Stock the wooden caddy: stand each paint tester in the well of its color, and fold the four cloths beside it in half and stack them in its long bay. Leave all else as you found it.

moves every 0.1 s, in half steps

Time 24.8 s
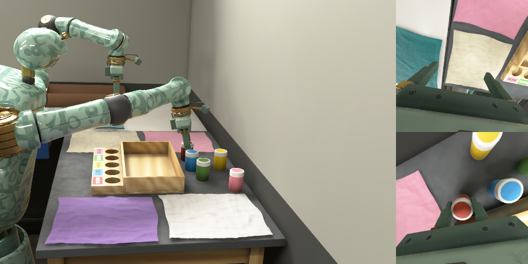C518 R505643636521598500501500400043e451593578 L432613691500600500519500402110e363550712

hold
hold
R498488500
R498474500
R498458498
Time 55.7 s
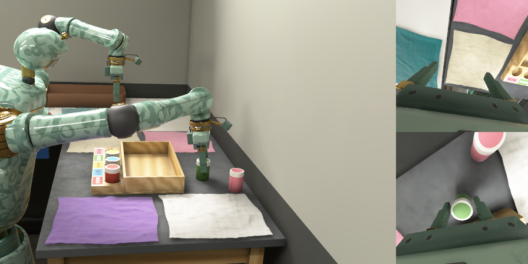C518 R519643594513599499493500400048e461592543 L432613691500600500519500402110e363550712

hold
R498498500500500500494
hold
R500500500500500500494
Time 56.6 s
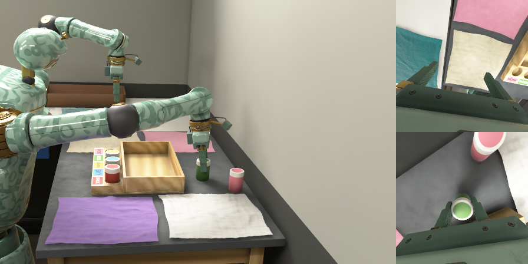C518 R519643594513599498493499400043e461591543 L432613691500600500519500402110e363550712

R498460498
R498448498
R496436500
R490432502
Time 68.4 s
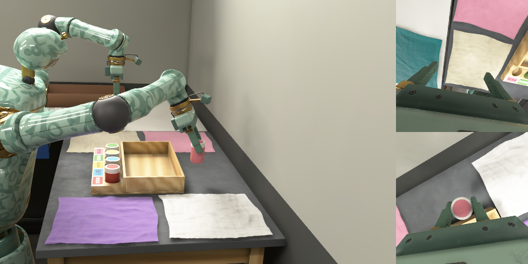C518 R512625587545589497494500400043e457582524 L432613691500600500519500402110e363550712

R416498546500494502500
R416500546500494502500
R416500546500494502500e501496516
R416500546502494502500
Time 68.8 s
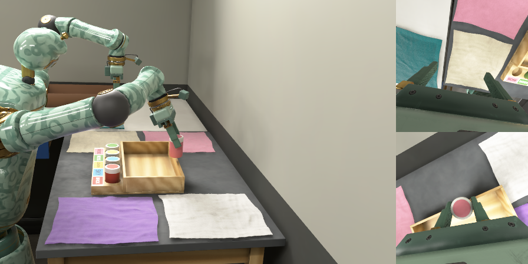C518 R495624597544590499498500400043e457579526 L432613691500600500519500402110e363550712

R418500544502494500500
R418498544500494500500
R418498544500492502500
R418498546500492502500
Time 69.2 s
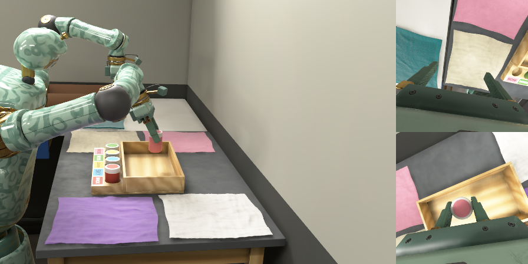C518 R480624604544590501502500400043e457577533 L432613691500600500519500402110e363550712

R418498544500494500500
R418498544500494500500
R418500544500494502500
R418500544500494502500e493496560
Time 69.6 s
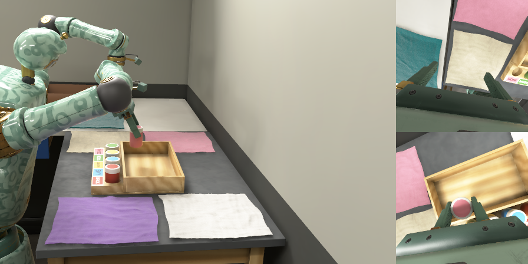C518 R463624614544590503507500400043e455574543 L432613691500600500519501402110e363550712

R418498544500494500500
R420500542500494500500
R430506535
R447516528502496500500
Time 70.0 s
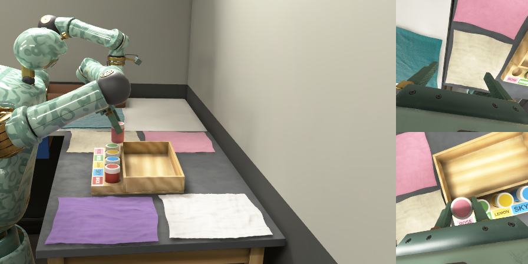C518 R445625623544590504511499401043e453573556 L432613691500600500519500402110e363550712

R469528517
R488534505
R496530500
R498522500
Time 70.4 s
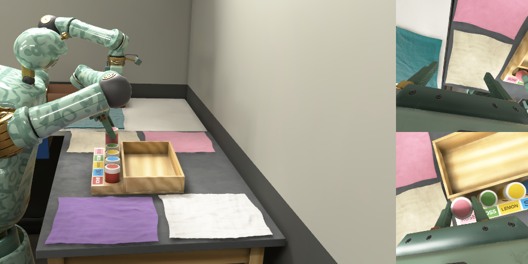C518 R441631626544590506512500401043e453576560 L432613691500600500519500402110e363550712

hold
R500502500
hold
hold
R498502498
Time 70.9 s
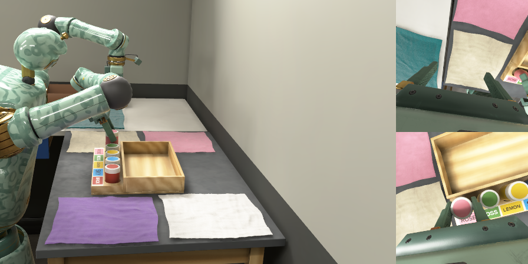C518 R441633626544590506512500401043e453577561 L432613691500600500519500402110e363550712

R498506498
R500510498
R500510500
R498512500e506516502
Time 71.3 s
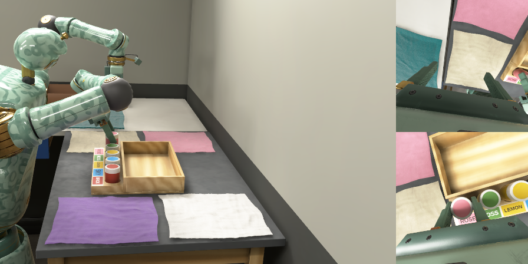C518 R441635625544590506512500401043e454578561 L432613691500600500519500402110e363550712

R498514500
R500516500
R500516498
R498514498
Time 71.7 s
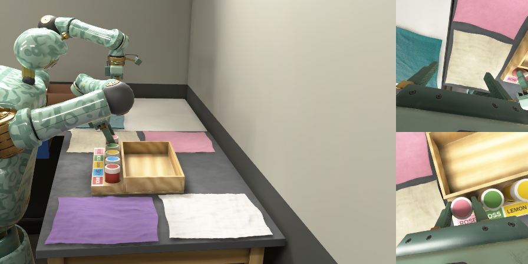C518 R441638626544590505512500401043e455581561 L432613691500600500519500402110e363550712

R498512500
R498508500
R498504500
hold
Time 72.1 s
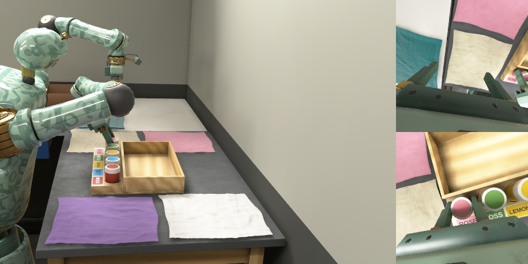C518 R441640626544590506512500401043e455582562 L432613691500600500519500402110e363550712

hold
R498504500500500502510
R498504500500500502505
hold
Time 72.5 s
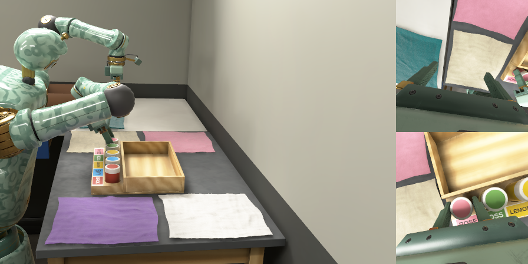C518 R441641626543590505512500401048e455583562 L432613691500600500519500402110e363550712

R500498498
R500494498
R498488500
R498476500
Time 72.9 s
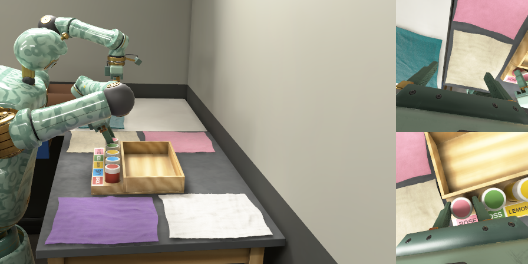C518 R441639626543590505512500401048e455582561 L432613691500600500519500402110e363550712

R498464500
R500454500
R500450500
R500460500
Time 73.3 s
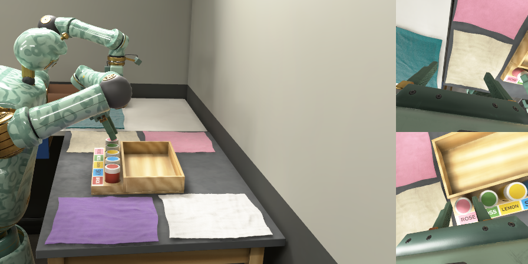C518 R441630626543590506512500401048e453576560 L432613691500600500519500402110e363550712

R498480498
hold
R500498500
hold
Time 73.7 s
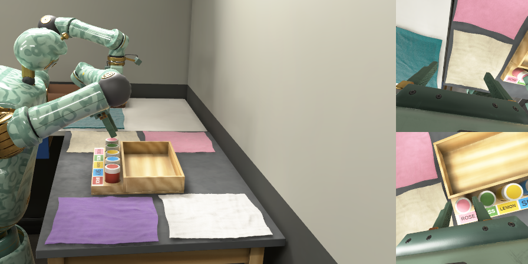C518 R441629625543590505512500401048e453575560 L432613691500600500519500402110e363550712

hold
L500498502500500498500
L502496504502500494500
L502494508502502490500
L503490512505502486500
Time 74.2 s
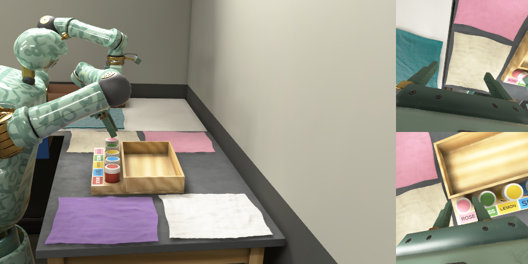C518 R441629626543590505512500401048e453575560 L432612692503600501518501402110e361551713

L507488516505502480500e472508509
L509484518507502476500
L511480519509504472500
L515476521509506468500
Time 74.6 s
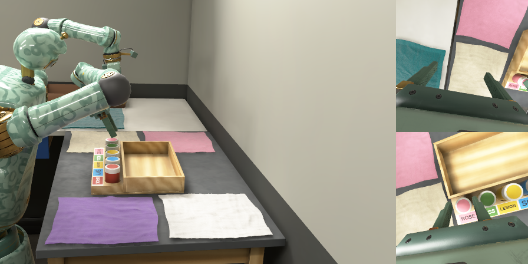C518 R441629626543590505512500401048e453574560 L434609696520598506517503401110e354554715

L517472521510506464500e457530518
L519464517512508461500e453532516
L521456513512510455500e455540518
L526448507514514451500e457548522
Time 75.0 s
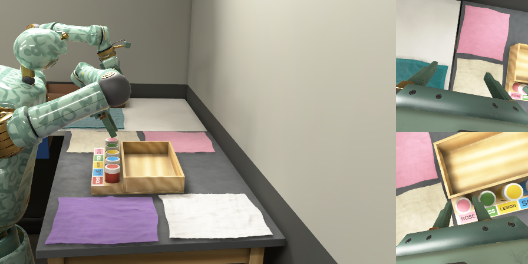C518 R441629625543590505512500401048e453575560 L439602699547587511512506401110e345561720

L528438501514516447500e461554524
L528428493517518441500e467558524
L529418487517520437500e473562525
L527410481517522435500e481560521
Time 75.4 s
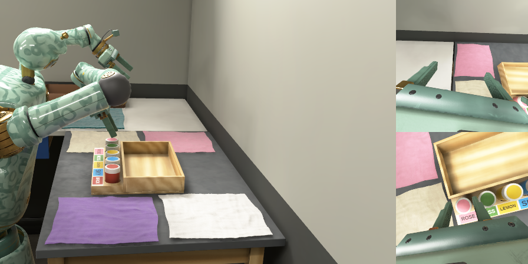C518 R441629626543590505512500401048e453574560 L445587698580559511503514401110e338573725

L527408477517522437500e489556520
L523410475517522439500e495548516
L519416475517522441500e497542514
L513424475519524445500e497536512
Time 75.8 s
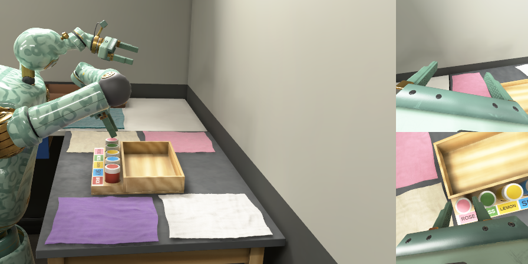C518 R441629626543590505512500401048e453574560 L450569693598518500495527404110e336583728

L509436472520528449500e500530508
L506448466524530453500e500528508
L498464460528532457500e504526506
L488478453530536461500e502526506
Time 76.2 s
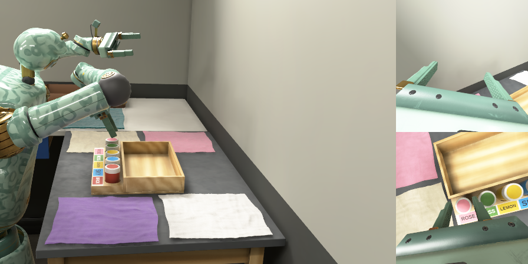C518 R441629626543590505512500401048e453575560 L451559687598489481488543410110e336588729

L479494445532540467500e502526506
L471510435533542474500
L465526426533546478500e510526508
L457540424533552486500e514530511
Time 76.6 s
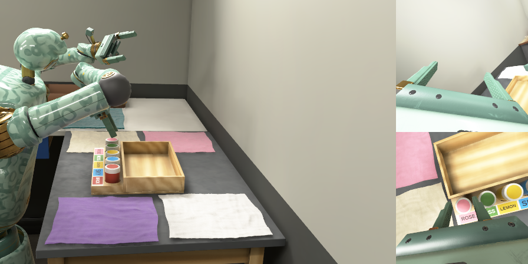C518 R441629626543590505512500401048e453574560 L445560673581476446474568431110e337593731

L449558424532554495500e518528509
L447574429534552506500e520528509
L447584437537550512500e526524509
L448596450541548520500e532522511
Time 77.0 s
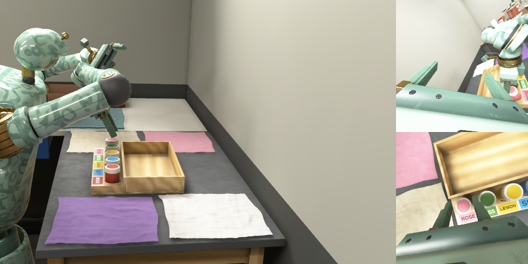C518 R441629626543590505512500401048e453574560 L436572660558490419456580459110e341599733

L454606464543542530500e534514510
L459610480546532536500e534510510
L464612498550524538500e536508510
L471608515552516538500e536508506
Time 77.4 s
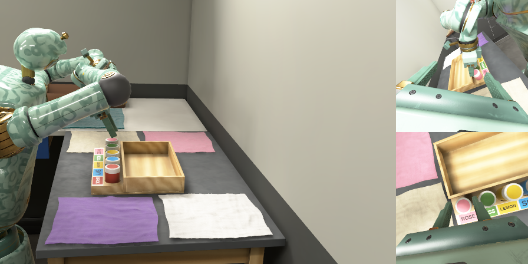C518 R441629626543590505512500401048e453575560 L425597654529533410430571503110e348602734

L479604531554506539500
L484596541556498539500
L490584552554490539500
L493570558552484536500
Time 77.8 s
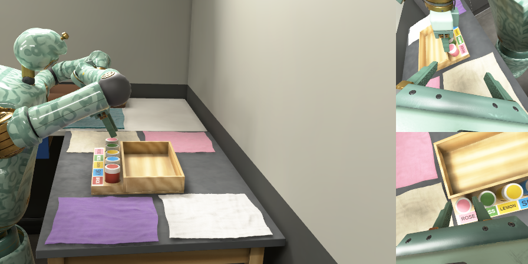C518 R441629626543590505512500401048e453575560 L422618663515570430413543525110e355603735

L495558562551480532500
L497548564549476528500
L497536562545472524500
L499526558541470520500
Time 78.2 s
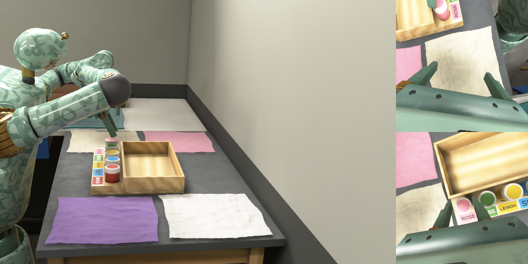C518 R441629626543590505512500401048e453575560 L421627674507590456404518521110e361604735

L499518554537470518500
L500510550533470514500e514480501
Re504504502 L498504544530472511500e504466498
L498500538526474507500
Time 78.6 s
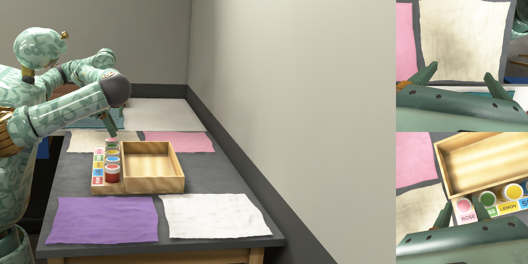C518 R441628626543590505512500401048e453575560 L422631687503599484400503499110e364600735

L499502532522478507500
L499500526518480505500
L499498520514484503500
L497496514510488502500
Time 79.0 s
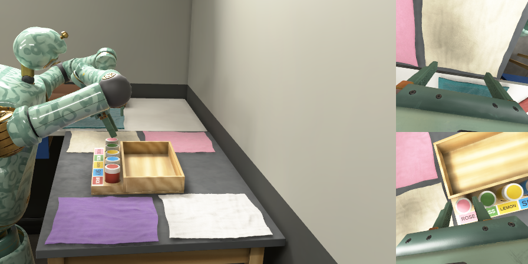C518 R441629626543590505512500401048e453575560 L422631692501600497401500484110e366599735

L500498508506492502500
L500498504504496500500
Re502500500 Le494482500
hold
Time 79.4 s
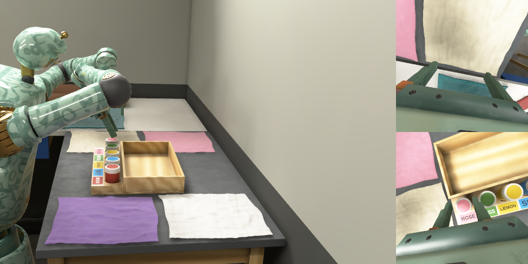C518 R441629626543590505512500401048e453575560 L422631694500600500402500481110e366597735

hold
hold
R498500502500504502494 L500502500500500500460
R496498506502510504500 L498502498500500500460
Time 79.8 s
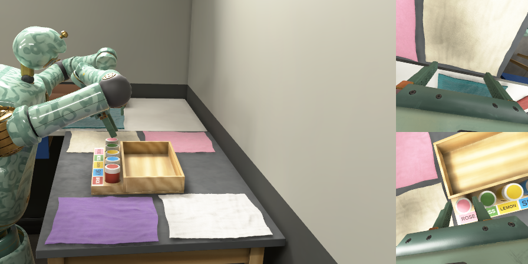C518 R441629626543590505511500401042e453575560 L422631694500600500402500481097e366596735

R494498510504516506500 L498504498500500500460
R491500514506520508500 L498508500500500500472
R489500518508526510500 L498510500
R487500521507530512500 L496510500
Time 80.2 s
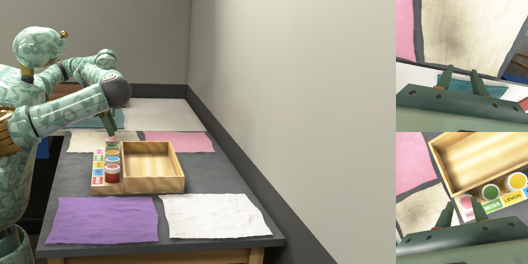C518 R440629629538593502496504400042e452577563 L421633694500600500402500481042e366597735

R487500521507532514500 L496512500
R487500521507532514500 L498512500
R487498521509532514500 L498512498
R487500523509534514500 L498512498
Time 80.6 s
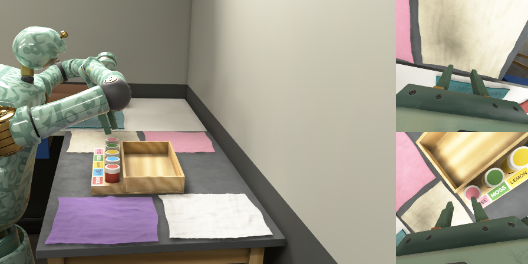C518 R437629633528596499472508404042e452580568 L421635694500600500402500481042e365598735

R487500523509534514500 L498512498
R485500523507532514500e499524522 L498512500
R487498521507532514500e499526522 L498512500
R487498523507532512500 L498512500
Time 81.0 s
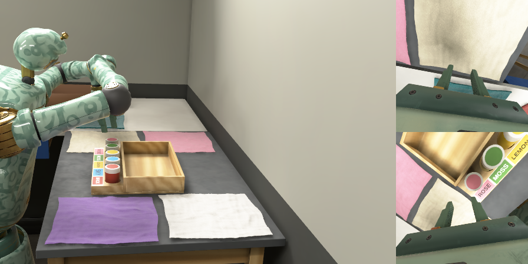C518 R435629638517599499449508415042e451585573 L421638694500600500402500481042e364600735

R487498523507532512500 L496510498
R485502521507534512500 L496510498
R491508518508534510500 L498512500
R491512512506536508500 L498512500
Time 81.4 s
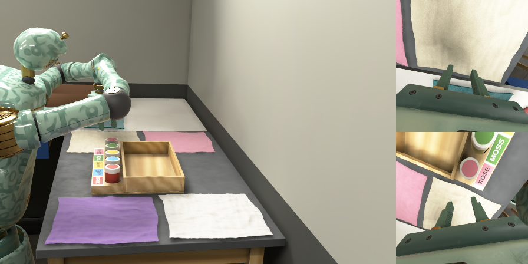C518 R432629643508600501429507430042e451589576 L420641693500600500402500481042e364600735

R492514508502536506500 L498512500
R492516508500536504500 L498512500
R492518508502536504500 L498512500500502500500
R492518508502536504500 L498512498
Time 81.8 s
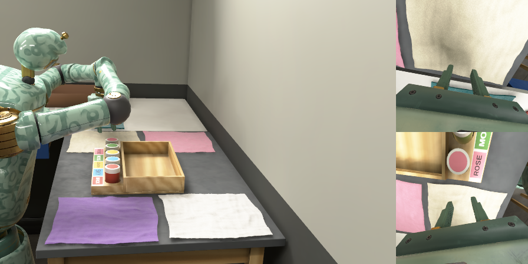C518 R431632645505600500414504449042e450594578 L420643694500600500402500481042e363601735

R492518506502536504500 L498512498
R492520506502534504500 L498512500
R492526506502530504500 L498510500
R494536504500522504500 L496510498
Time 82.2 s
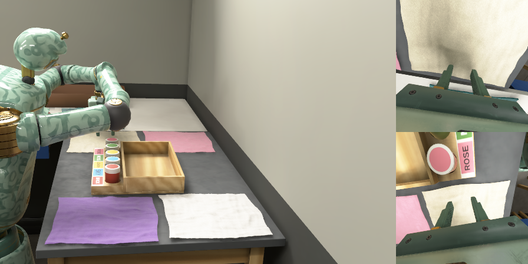C518 R429637646501600500403501475042e450599580 L420646693500600500402500482042e362602735

R498544502500512502500 L498508500
R498546500 L498506500
R498538500 L498504500
R500526500 L498504498
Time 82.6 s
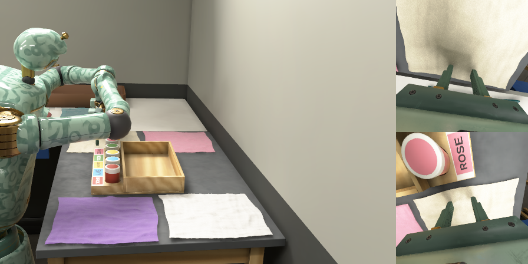C518 R429647647500600500402500480042e451606580 L420648693500600500402500482042e362602735

R500512500
hold
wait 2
L500498500
hold
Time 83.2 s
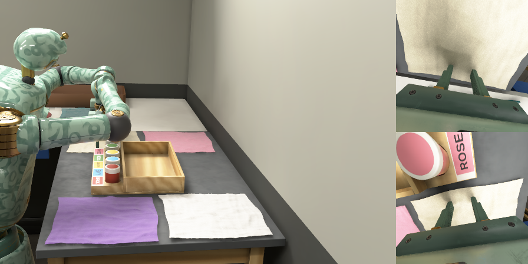C518 R429648647500600500402500480042e451607579 L420648693500600500402500482042e362602735

R498502498 L500502500
R498508498 L498508500
R496510500 L498510500
R496508500 L500508500
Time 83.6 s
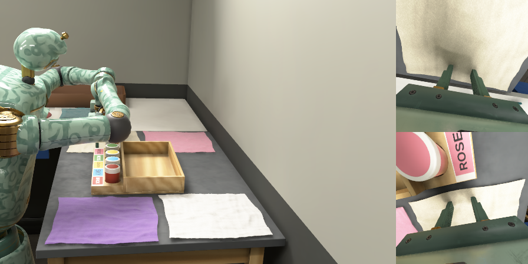C518 R428650647500600500402500480042e451608579 L420650693500600500402500482042e362603735

R496504498 L500504500
R498504498 L500504498
hold
L498500500
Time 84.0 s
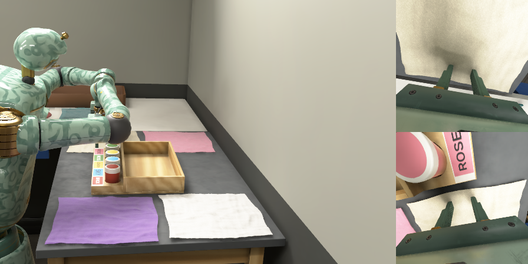C518 R428651646500600500402500480042e451609579 L420651693500600500402500481042e362603735

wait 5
L498498498
hold
hold
hold
R500500500 L500500500
R500502500 L500502500
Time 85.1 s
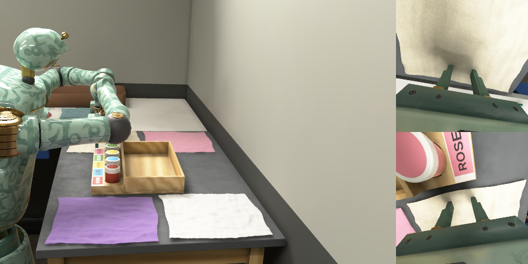C518 R428651646500600500402500480042e451609579 L420651693500600500402500482042e362603735

R498504500
R498504500 L498502500
L498502500
hold
